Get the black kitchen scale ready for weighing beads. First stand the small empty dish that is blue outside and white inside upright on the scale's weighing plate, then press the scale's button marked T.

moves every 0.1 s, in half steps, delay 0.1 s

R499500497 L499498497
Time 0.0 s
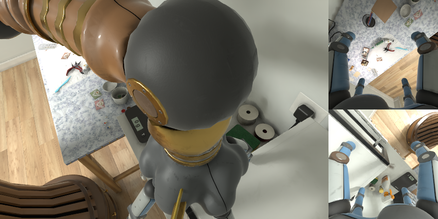C554 R502594275500600500451500587195t500390679i609500679m500609679r391500679e420537337 L358609505500600500549500413195t500610679i610500679m500390679r390500679e262557466

R500498511501502498500t500506500i494500500m500494500r506500500
R501496530503506499500t500512500i489500500m500489500r511500500
R501494556503512497500t500511500i489500500m500489500r511500500
R504492581503516497500t500509500i489500500m500489500r511500500
R503490594506518496500t500506500i489500500m500489500r511500500
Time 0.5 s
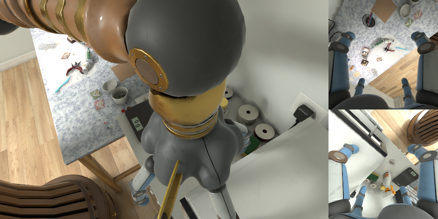C554 R503593285502600501457499590176t500402679i598500679m500598679r402500679e416537340 L358609505500600500549500413195t500610679i610500679m500390679r390500679e263557466

R504492597506518496500t500505500i489500500m500489500r511500500
R503492594506518496500t500505500i489500500m500489500r511500500 L498496495
R504492592506518496500t500507500i489500500m500489500r511500500
R503492594508518497500t500508500i489500500m500489500r511500500 L500496496
R504492597508518497500t500508500i489500500m500489500r511500500
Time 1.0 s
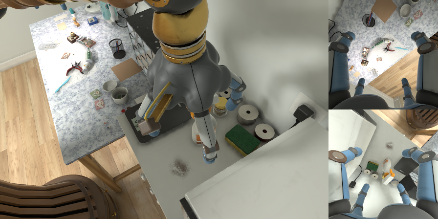C554 R504591313506600505475496597150t500412679i581500679m500581679r419500679e405535347 L358609505500600500549500413195t500610679i610500679m500390679r390500679e262557466

R505490595507518494500t500508500i489500500m500489500r511500500e472504517
R505490595507518494500t500509500i489500500m500489500r511500500e472504515
R503492594506518496500t500509500i488500500m500488500r512500500e476500512
R503492594506518496500t500509500i495500500m500495500r505500500e481500510
R506498593509518495500t500509500i495500500m500495500r505500500e484506508
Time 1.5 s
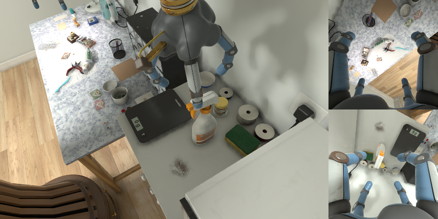C554 R506589341511599508493492599120t500426679i565500679m500565679r435500679e397534352 L358609505500600500549500413195t500610679i610500679m500390679r390500679e263557466

R506506593509518495500t500511500i497500500m500497500r503500500
R508516592507518494500t500502499i494500499m500494499r506500499
R508524592507518494500t500509498i483500496m500483496r517500496
R508534587507518494500t500504500i499500500m500499500r501500500
R510542582507518494500t500508499i493500499m500493499r507500499
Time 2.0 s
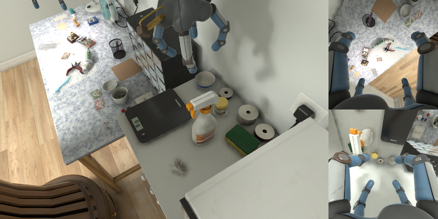C554 R508593369517598511511487599096t500437678i553500677m500553677r447500677e393537354 L358609505500600500549500413195t500610679i610500679m500390679r390500679e263557466

R512552578508518497500t500500501i508500502m500508502r492500502
R512560572508516497500
R511558558506510496500
R509550547
R508542533
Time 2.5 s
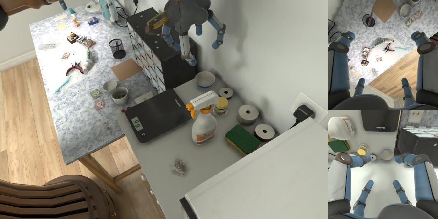C554 R512608390521597512524483596101t500439679i560500679m500560679r440500679e395544353 L358609505500600500549500413195t500610679i610500679m500390679r390500679e262557466

R504530521
R503518510
hold
hold
hold
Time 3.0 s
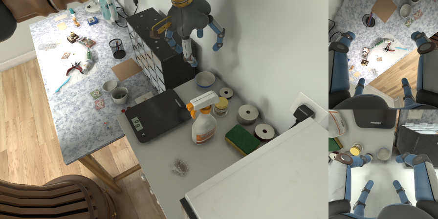C554 R513614395521597513524482595101t500439679i560500679m500560679r440500679e398548351 L358609505500600500549500413195t500610679i610500679m500390679r390500679e262557466

hold
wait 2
R499496493
R499496491
hold
hold
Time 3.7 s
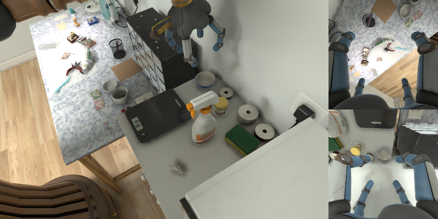C554 R513614394521597513524482595101t500439679i560500679m500560679r440500679e398548352 L358609505500600500549500413195t500610679i610500679m500390679r390500679e262557466

hold
R497504497 L500504496
R497518497e510528496 L500518496e508522501
R499534497e511544494 L499534497e508538501
R500548496e511548494 L499544497e508546501
R500546496e509544495 L499544497e508544501
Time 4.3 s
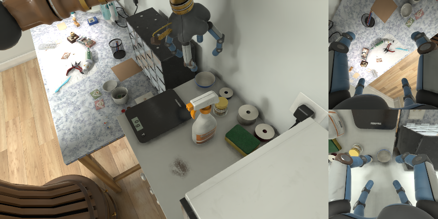C554 R513620394522597513523482595101t500439679i560500679m500560679r440500679e398553352 L358615505500600500549500413195t500610679i610500679m500390679r390500679e262561466

R498540495e509544495 L497540497e508542501
R497528497e509536495 L497530497e508536501
R497528497e510532496 L500526496e508532501
R497532497e511536494 L500530496e507532503
R499536497e511542494 L500534496e510540502
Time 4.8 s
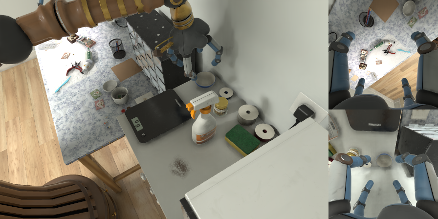C554 R513631394521597513524482595101t500439679i560500679m500560679r440500679e398563352 L358626505500600500549500413195t500610679i610500679m500390679r390500679e262572465

R500530496e511538494 L499530497e510538502
R500516496e510528496 L499516497e509526504
hold
hold
L500496496
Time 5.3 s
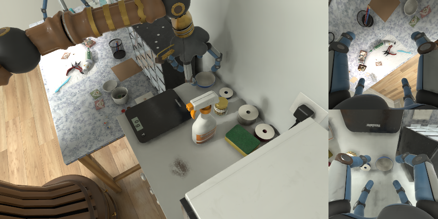C554 R513636394522597513524482595101t500439679i560500679m500560679r440500679e398571352 L358631505500600500549500413195t500610679i610500679m500390679r390500679e262579466

hold
hold
R507514503
R515528510
R522544515
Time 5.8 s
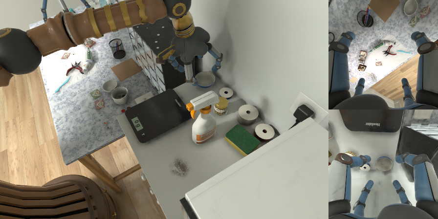C554 R514638395521597513524482595101t500439679i560500679m500560679r440500679e399571351 L358632505500600500549500413195t500610679i610500679m500390679r390500679e263579466

R527554519
R524560516 L499498497
R517556511501500498500
R509546506
R506536502
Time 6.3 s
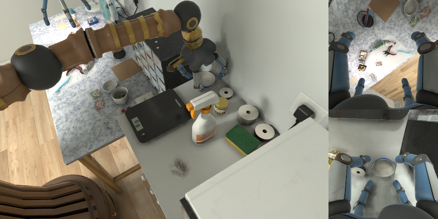C554 R521654400521597512524483596101t500439679i560500679m500560679r440500679e412578342 L358632505500600500549500413195t500610679i610500679m500390679r390500679e262579466

R503524499
R501516496
R499508497
hold
Ri501500500
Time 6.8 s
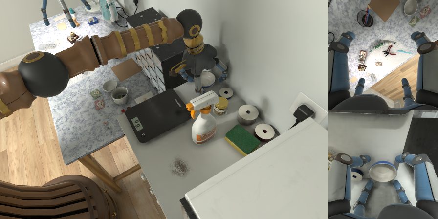C554 R522659401522597512524483596101t500439679i560500679m500560679r440500679e416581339 L358632505500600500549500413195t500610679i610500679m500390679r390500679e262579466

hold
Rt500503500i497500500m500497500r503500500
Rt500505500i495500500m500495500r505500500
Rt500505500m500495500r505500500
Rt500505500i495500500m500494500r506500500
Rt500505500i495500500m500494500r505500500
Rt500505500i495500500m500494500r505500500
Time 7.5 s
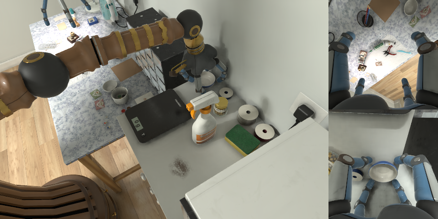C554 R522659401522597512524483596089t500445679i555500679m500554679r446500679e416581339 L358632505500600500549500413195t500610679i610500679m500390679r390500679e263579466

Rt500505500i495500500m500494500r505500500
Rt500505500i495500500m500494500r505500500
Rt500500499i500500499m500499500r506500500
Rt500503499i495500499m500495499r504500499
Rt500507498i491500497m500490497r509500497
Rt500510498i486500497m500486496r512500496
R496494494
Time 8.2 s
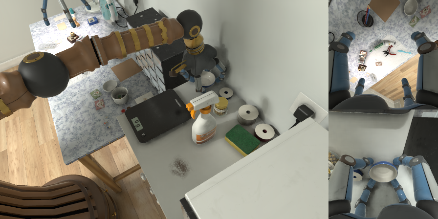C554 R522659401522597513524482596080t500449679i551500679m500549679r451500679e416581339 L358632505500600500549500413195t500610679i610500679m500390679r390500679e262579466

R496484494
R496470494
R491450490m500488496
R483436484
R469442475
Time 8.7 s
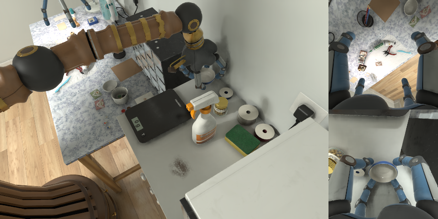C554 R521651400522597513523482595079t500449679i550500679m500548679r452500679e413578342 L358632505500600500549500413195t500610679i610500679m500390679r390500679e262579466

R456460465
R448472458
R439482447t500509497i487499496
R431494442
R426500438e423514529
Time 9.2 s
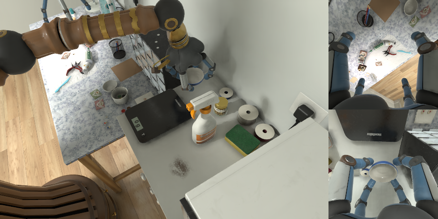C554 R507643389522596514523481595079t500449679i550500679m500548679r452500679e392574354 L358632505500600500549500413195t500610679i610500679m500390679r390500679e262579466

R424498437e426514524
R424498437499500502500e430512519
R424500437e431510515
R429506441
R439512447
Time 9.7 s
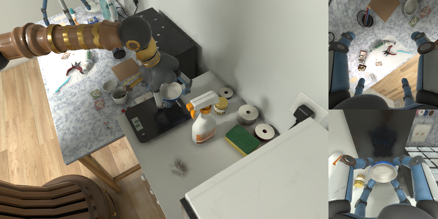C554 R486643373522596515523480595079t500449679i550500679m500548679r452500679e368576362 L358632505500600500549500413195t500610679i610500679m500390679r390500679e263579466

R456524461
R472532474
R486530486i488498497r511501497
R495520491
R498508495
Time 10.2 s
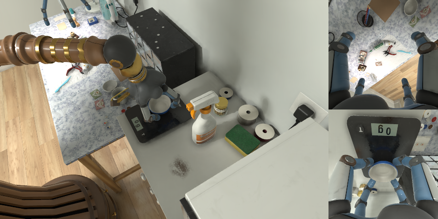C554 R478650365522597514523481595079t500449679i550500679m500548679r452500679e358580363 L358632505500600500549500413195t500610679i610500679m500390679r390500679e263579466

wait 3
R499498497
hold
R498500499
hold
R499498497
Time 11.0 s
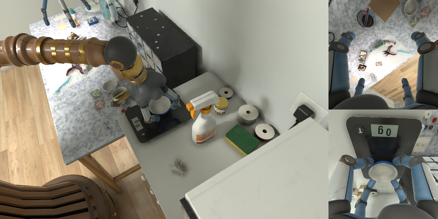C554 R477651365522597513523481595079t500449679i550500679m501548679r452500679e358581363 L358632505500600500549500413195t500610679i610500679m500390679r390500679e263579466

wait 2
R499500497
R499506497
R499508497
R500508496
R500508496
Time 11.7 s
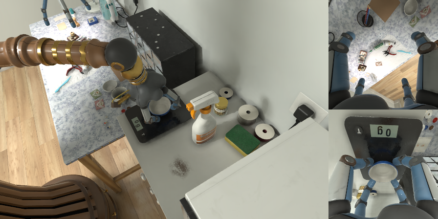C554 R477652366522597513523482595079t500449679i550500679m501548679r452500679e358581363 L358632505500600500549500413195t500610679i610500679m500390679r390500679e263579466

R499506497
R499504497
R499504497
R499506497
R499506497
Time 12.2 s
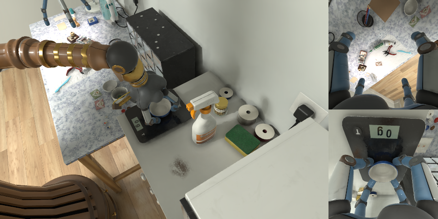C554 R477655366522597513523482595079t500449679i550500679m501548679r452500679e358583362 L358632505500600500549500413195t500610679i610500679m500390679r390500679e263579466

R497508497
R499498497i487499496m499488497r511499497
hold
hold
hold
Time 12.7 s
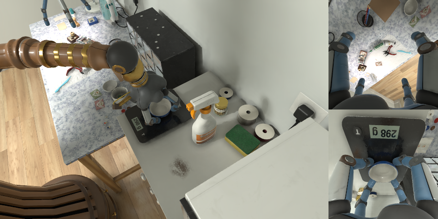C554 R477655366521597513523482596079t500450678i550500679m500548679r452500679e358583362 L358632505500600500549500413195t500610679i610500679m500390679r390500679e263579466

hold
hold
Rt500507498i490499497m500491497r509500497
Rt500503499i496499499m500496499r504500499
Rt500499500i501500500m500501500r499500500
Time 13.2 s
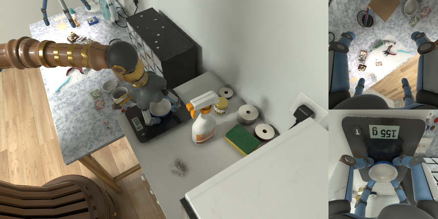C554 R477655366522597513523482595079t500450678i550500679m500548679r451500679e358583362 L358632505500600500549500413195t500610679i610500679m500390679r390500679e263579466

Rt500499500i501500500m500501500r499500500
Rt500498500i502500500m500502500r498500500
Rt500498500i502500500m500502500r498500500
Rt500494500i505500500m500506500r494500500
Rt500489500i508500500m500510500r490500500
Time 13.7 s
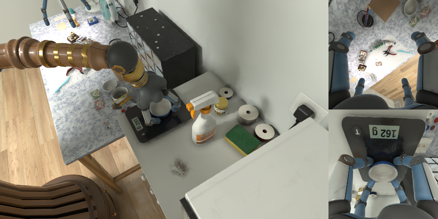C554 R477655366522597513523482595084t500447678i553500679m500551679r449500679e358583362 L358632505500600500549500413195t500610679i610500679m500390679r390500679e263579466

Rt500488500
Rt500489501
Ri503500500
R500490496i501500500
R498476495
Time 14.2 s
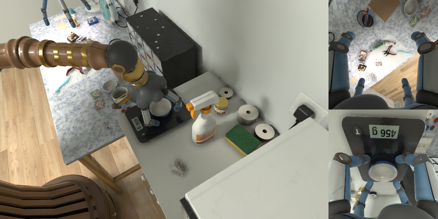C554 R477654366522597513523482596104t500437678i560500679m500561679r439500679e358582362 L358632505500600500549500413195t500610679i610500679m500390679r390500679e263579466

R494454489t500502500
R487442480t500505500
R472456456494500509500t500506500
R458482433489498517500
R457500424488498519500
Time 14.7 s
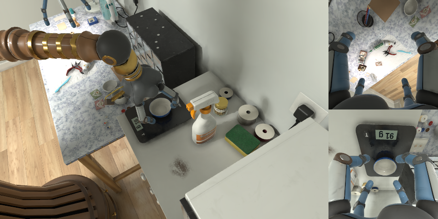C554 R474644360519597512524484596104t500437679i561500679m500561679r439500679e357576363 L358632505500600500549500413195t500610679i610500679m500390679r390500679e263579466

R457510429488500519500e512506498
R464516440488500519500e514516497
R472520452490498515500e512512498
R479518466494498510500e512508498
R486514477497500507500
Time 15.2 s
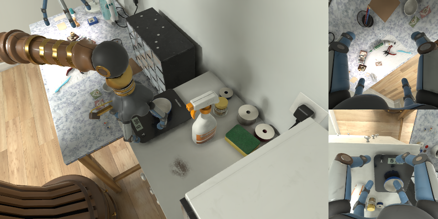C554 R463647343504600502524497597102t500439679i561500679m500561679r439500679e358576363 L358632505500600500549500413195t500610679i610500679m500390679r390500679e263579466

R493506486498500506500
hold
hold
hold
Rt500504501i499500501m500499501r501500501
